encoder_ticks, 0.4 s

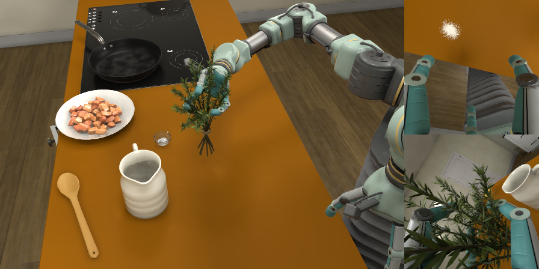R joints 96 133 -106 114 -2 40 -114, 293 -560 270, 97 25 3, 1 10 -100, 63, tips 0 -38 147, 36 19 146, -35 19 146. L joints 119 2 -95 81 -96 110 -47, 447 -71 299, 0 0 -100, 0 -100 0, 142, tips 0 82 147, 71 -41 147, -71 -41 147. Torso joints 433. Camera 924 -91 892, -59 -44 -68, -58 82 -2
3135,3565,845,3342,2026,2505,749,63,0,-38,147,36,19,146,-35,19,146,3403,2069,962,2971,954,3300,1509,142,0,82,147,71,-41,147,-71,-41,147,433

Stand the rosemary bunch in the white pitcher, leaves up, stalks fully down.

2987,3433,1079,3233,2042,2530,872,48,0,-38,147,20,16,144,-22,18,145,3400,2069,962,2974,952,3297,1512,142,0,82,147,71,-41,147,-71,-41,147,436
